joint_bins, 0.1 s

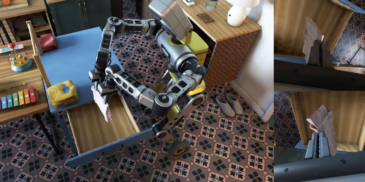R joints 104 10 -97 76 -89 80 147, 532 8 973, 27 4 -96, -95 -16 -27, 3. L joints 97 31 -87 95 81 -91 -18, 513 122 973, 28 5 -96, 95 16 28, 4. Torso joints 352. Base. Camera 643 890 1949, -24 -60 -76, -93 37 0

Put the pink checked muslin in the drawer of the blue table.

125 124 126 120 121 121 128 0 125 129 128 124 118 135 122 0 128 128 128 128
